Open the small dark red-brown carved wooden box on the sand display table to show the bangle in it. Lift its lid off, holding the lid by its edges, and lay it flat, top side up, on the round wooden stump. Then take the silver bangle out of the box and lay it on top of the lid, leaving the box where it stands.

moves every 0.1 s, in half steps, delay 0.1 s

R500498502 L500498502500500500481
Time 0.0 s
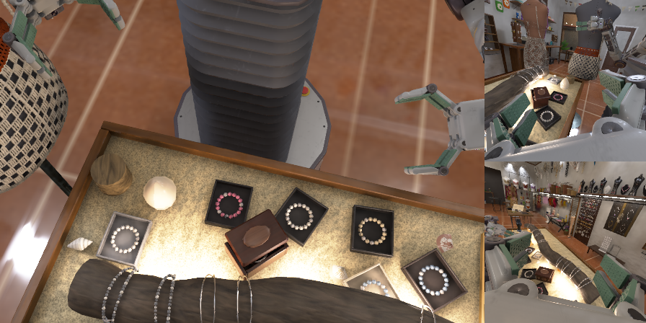C564 R450619352563518424422512438112e383672468 L574664343401514492487459590112e632680446

R501480504495500495500 L483504493499498494500
R503454505484500487500 L454514481495494483500
R503434507477500482500 L428524468492492472500
R503428507475500480500 L411530460491490466500
R505424507475500478500 L406532457492488462500
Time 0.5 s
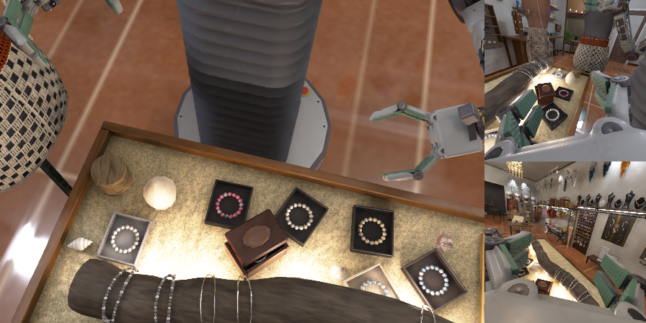C564 R450608353564500423424512436112e387676466 L561670337405530486476466591093e635678440

R505424507475500478500 L404534456490488462500
R505434507477500480500 L412532458490488464500
R503448507480500485500 L419528461491488468500
R503458507484500487500 L425524464491490470500e490488420
R501474504 L426524466491490470500e459520427
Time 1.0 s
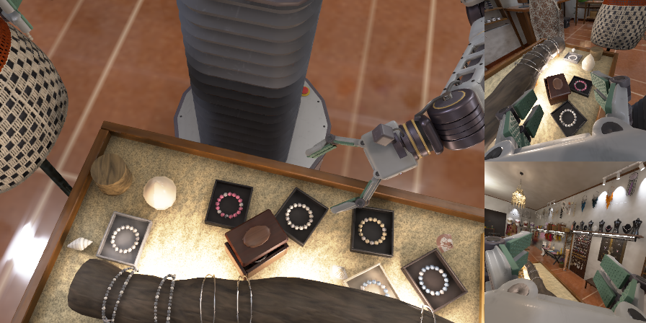C564 R452593353562476425426512434112e394681460 L538679325421555475460482590093e638672420

R499490504 L426522466493490470500e432540431
L422528465492490472500e426536428
L419536463492490472500e427526426
L430544469494492477500
L453542478496496487500
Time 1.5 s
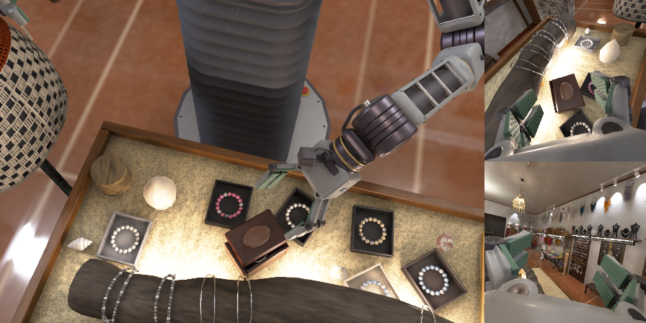C564 R451592353562475426426512434112e394681459 L518688316438571466450498587093e621679403

L475532490
L492514497
L500502500
hold
L500498502
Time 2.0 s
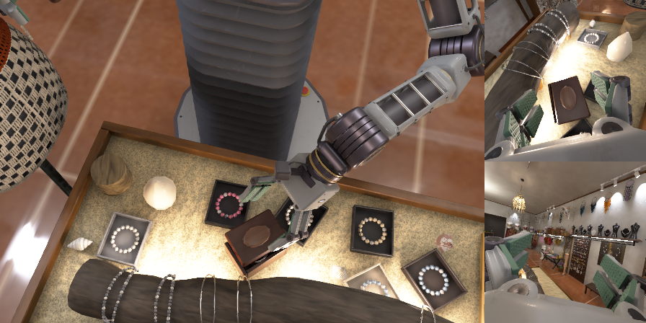C564 R451592354562475426426512434112e394681460 L515693314440572465450500587093e618681402

hold
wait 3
R503494505 L501494504
hold
hold
hold
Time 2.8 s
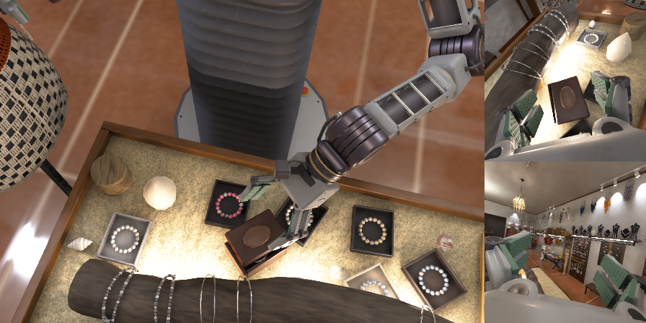C564 R452591354562475426426512434112e394681459 L515692314440572465450500587093e618681402

L494518497500500498500
L489538492500498498500
L487544490
L491538493
L493530495498500500500
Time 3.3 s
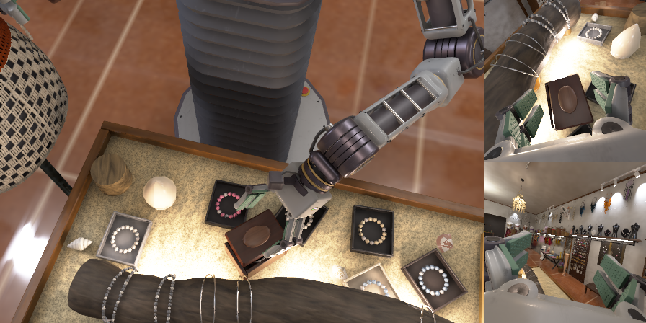C564 R452591354562475426426512434112e394681459 L513701312441572465449500586093e616682402

L494524499
L496512499
hold
hold
L502496502500500500469
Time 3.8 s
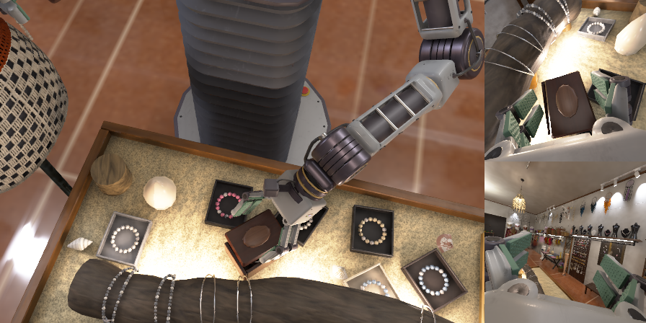C564 R452591354562475426426512434112e394681459 L512705311441572465449500586093e615683403

hold
hold
hold
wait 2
L500496502
L500484502
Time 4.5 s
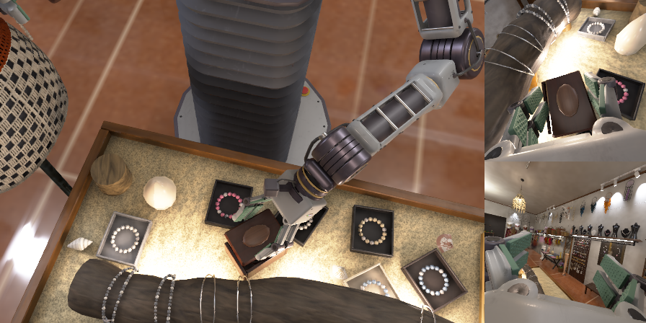C564 R452591354562475426426512434112e394681459 L512705311441572465449500586074e615683402

L500472502
L502468502
L502472502
L500480500
L500490500
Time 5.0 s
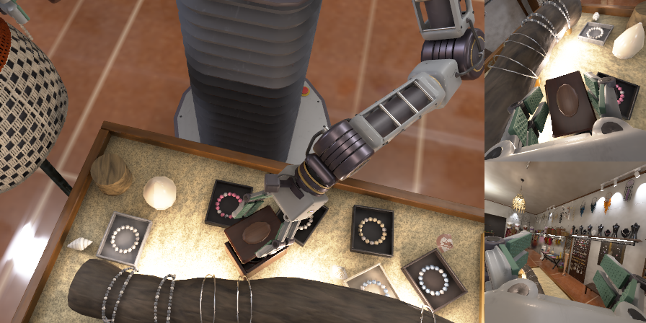C564 R452591354562475426426512434112e394681459 L512699311441572465449500586074e615682401

hold
hold
L475488514
L447480528e463516492
L423474540
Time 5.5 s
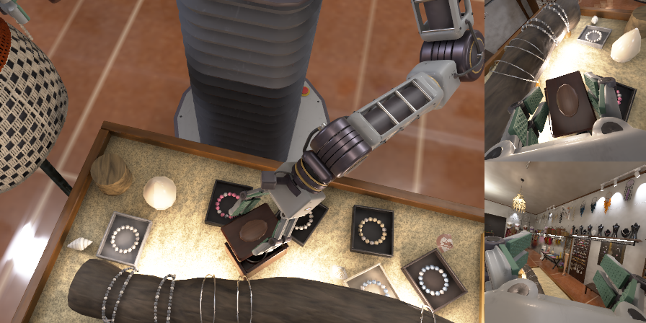C564 R452591354562475426426512434112e394681459 L507697314441572465449500586074e612683400

L414474543
L408472546
L408476546500500502500
L408478546
L410482546e427516490
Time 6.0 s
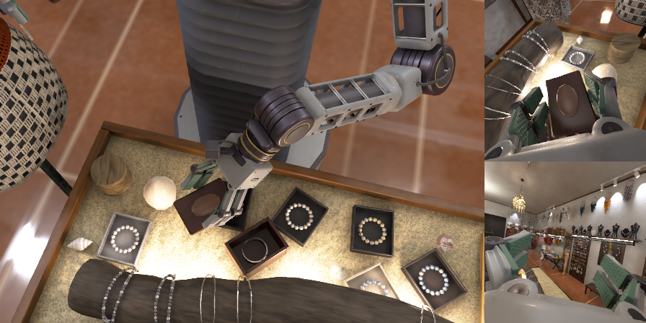C564 R452591354562475426426512434112e394681459 L483692325441572464449500586074e596688396

L409484548e422514494
L409488548
L408490546
L407494548
L410496546e444484473
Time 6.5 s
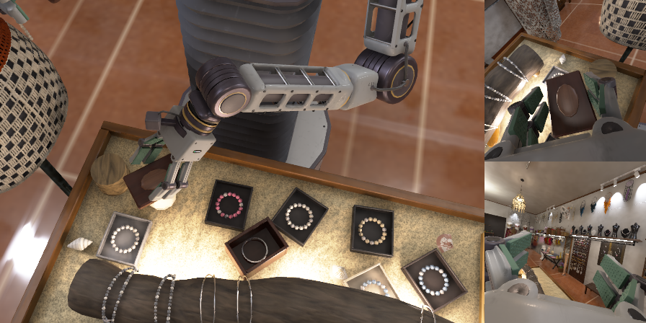C564 R451591354562475426426512434112e394681459 L458690337441572465449500586074e576690394

L412500547500500502500e459466449
L412502545e464452436
L418508542e459452441
R504496503 L442522531e468472469
L466540521
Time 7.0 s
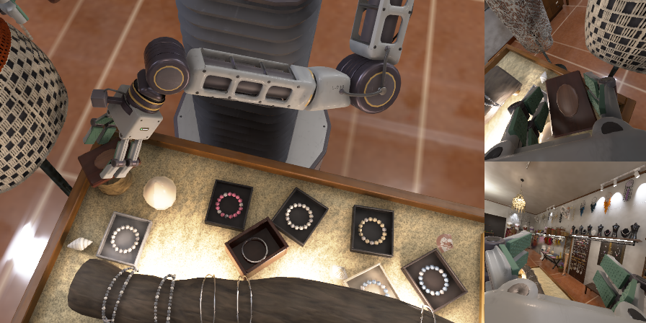C564 R451592354562475426426512434112e394681459 L436693347441572464448500586074e565680382

L488548510
L501546504
L506536501
L504524501
L502512500
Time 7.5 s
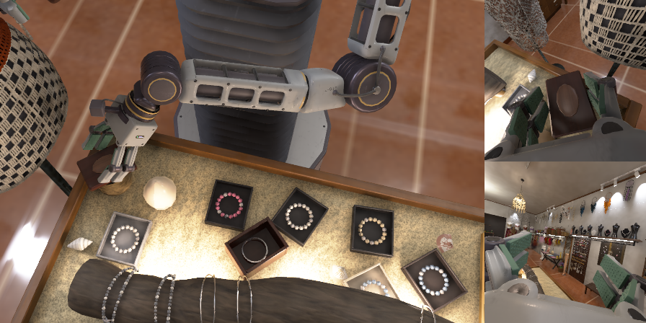C564 R452591354562475426426512434112e394681459 L434704349440572465449500586074e566683385

hold
hold
hold
L504500503500500500511
hold
hold
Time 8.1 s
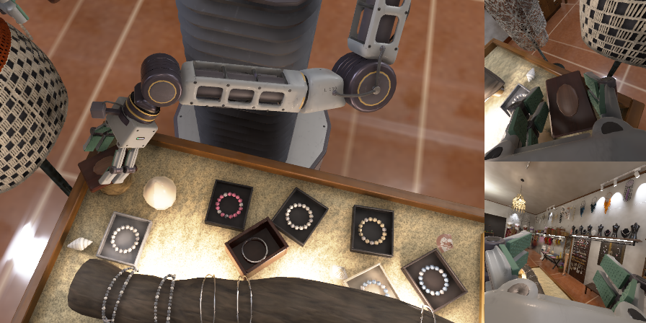C564 R451591354562475426426512434112e394681459 L434705349441572465449500586084e566683385

hold
L504480501
L506454503
L516434501
L533432493500500498500
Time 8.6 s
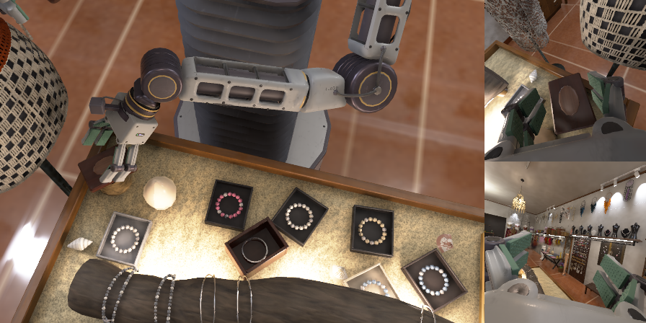C564 R451591354562475426426512434112e394681459 L435697349440572465449500586085e566682383

L556450478503498496461
L578478466503498494500
L594496456503500494500
L600502455505500495500
L600502457505500495500
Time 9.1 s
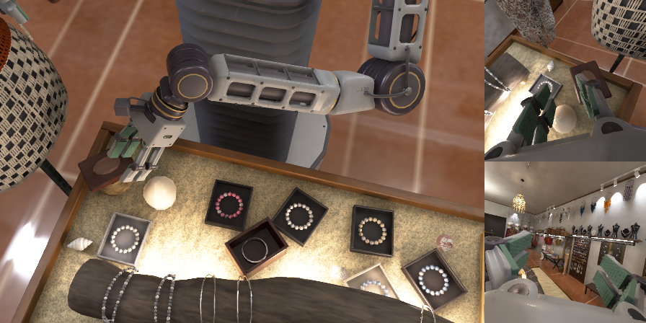C564 R452591354562475426426512434112e394681459 L455691340444575466448500586046e582678380

L598502457503498492500
L598502457503498492500
L596502456505500493500
L598504455505500495500e566482508
L598502455503498494500
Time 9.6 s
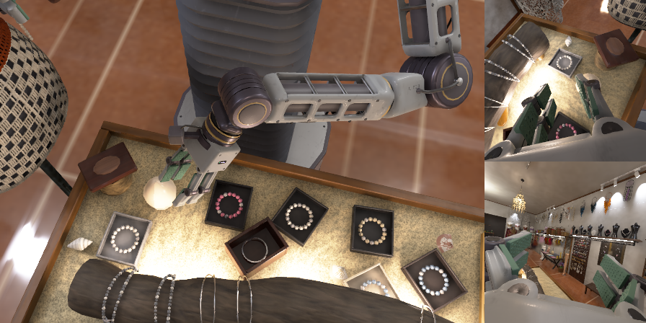C564 R451591354562475426426512434112e394681459 L481693328448580469448500585046e602674380

L598504457503498492500
L598502455503498492500
L598502457505498493500
L596502458505500493500
L583502462503500494500
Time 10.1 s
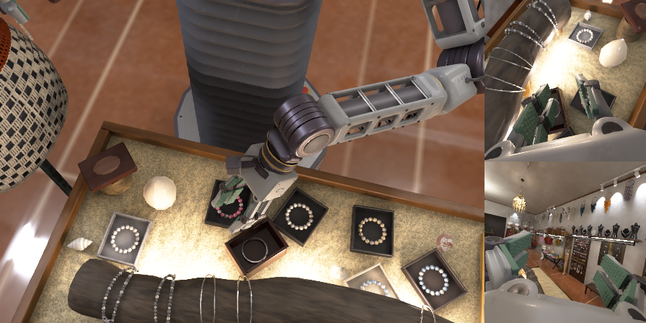C564 R452591354562475426426512434112e394681459 L506694317453584471447500585046e618666383

L561500473
L537500484500498498500
L517498493
L504498501500500498500
hold
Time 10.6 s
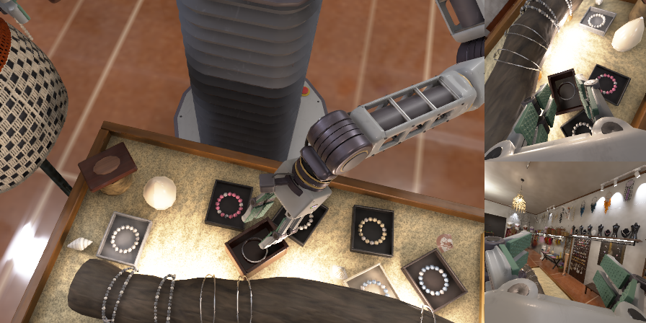C564 R452591354562475426426512434112e394681459 L515694312455585471446500584046e623663385

hold
L500496502
hold
L498502498500500500461
L493514493
L488522488
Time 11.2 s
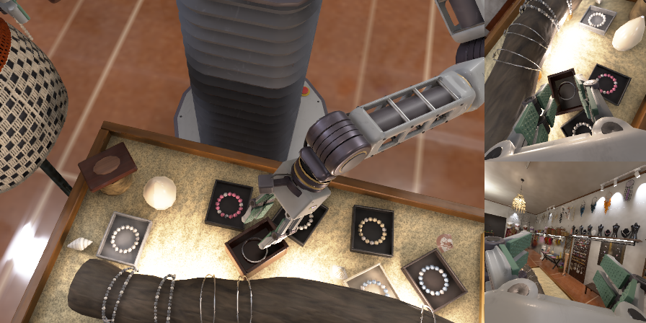C564 R452591354562475426426512434112e394681459 L515696311455585471447500585032e622664384

L486524488
L488526488500500500500
L489528490
L491534491
L491544494
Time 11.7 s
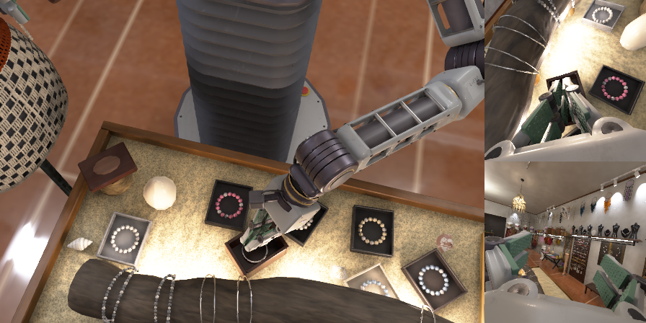C564 R452591354562475426426512434112e394681459 L511704308455585472447500585005e618667383

L490550496
L492546497
L494536497
L496526499
L498516502
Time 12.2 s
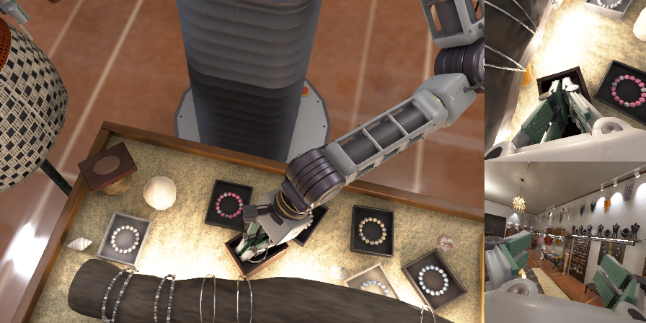C564 R452591354562475426426512434112e394681459 L509715306455585472447500585005e615670384

hold
hold
hold
L502498500
L502500500
L500502502
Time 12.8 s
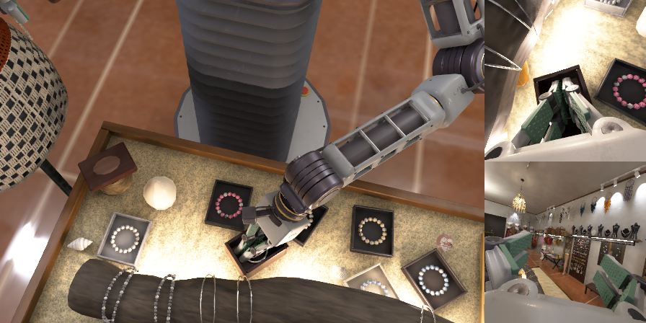C564 R452591354562475426426512434112e394681459 L509717306455585472447500585005e614671385

L500502502
L502496502
hold
hold
L500498502500500500497
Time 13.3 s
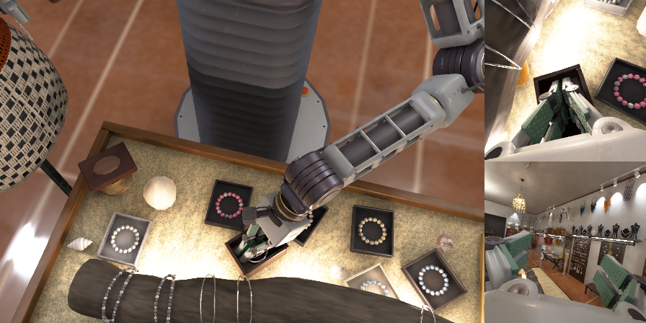C564 R452591354562475426426512434112e394681459 L509717306455585472447500585005e615671385

hold
L500496502500500500506
hold
hold
L502496502500500500520
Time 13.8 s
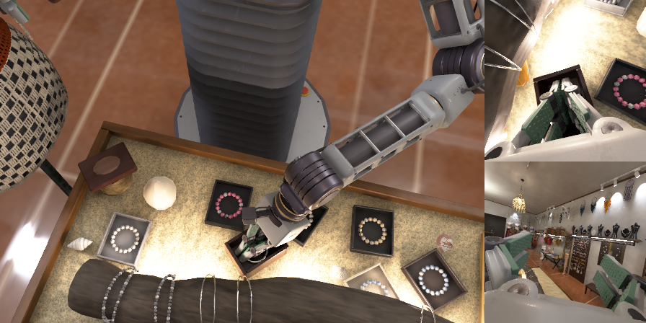C564 R452591354562475426426512434112e394681459 L509717306455585472447500585005e614671385

hold
hold
hold
L500486502
L500462502
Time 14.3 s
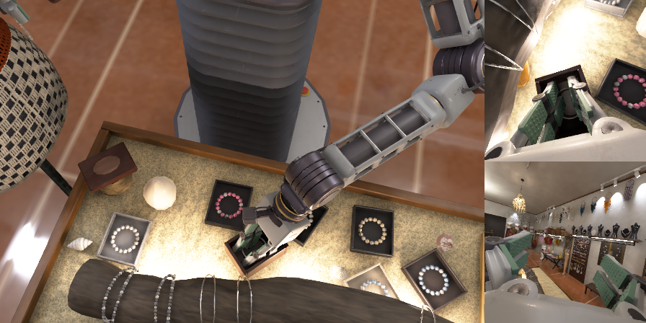C564 R452591354562475426426512434112e394681459 L509716306455585472447500585021e614670384

L500436500
L500426502
L500430502500500500503
L500442502
L502460500
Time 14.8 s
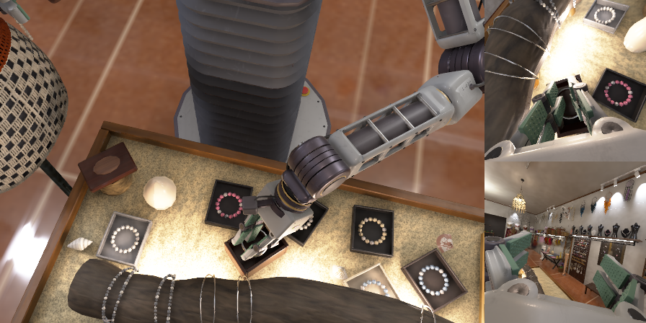C564 R452591354562475426426512434112e394681459 L509701306455585472447500584023e616666381

L500480502
hold
L500498500500500500497
L502498500500500500509
L502496502500500500490
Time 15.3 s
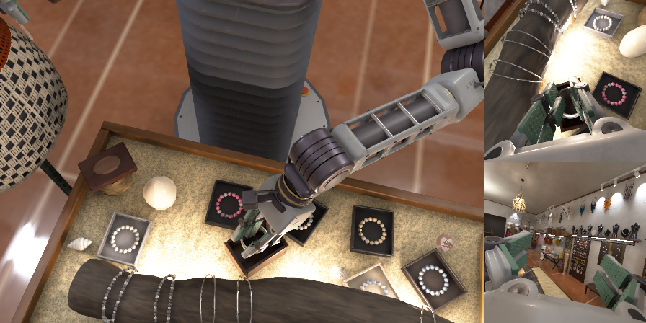C564 R452591354562475426426512434112e394681459 L509698306455585472447500585024e615665380

hold
L500498502500500500503
hold
hold
hold
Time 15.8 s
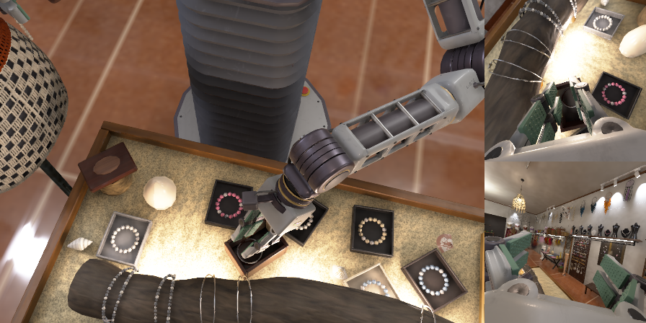C564 R452591354562475426426512434112e394681459 L509698306455585472447500585028e615665380

L502516502498500502479
L501538504
L503550505
L502548502
L502542502
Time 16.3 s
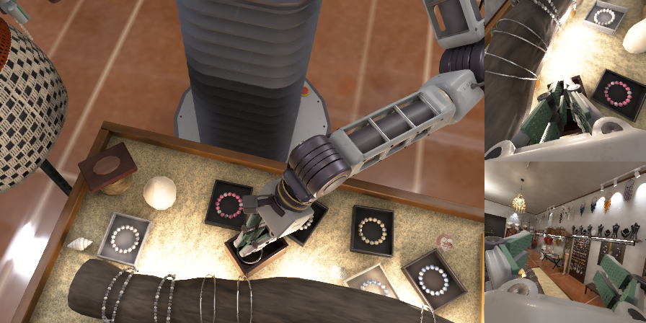C564 R452591354562475426426512434112e394681459 L509706307455585472447500585003e616668383

L501538504
L499530504
L502522502
L507510505
L513502508
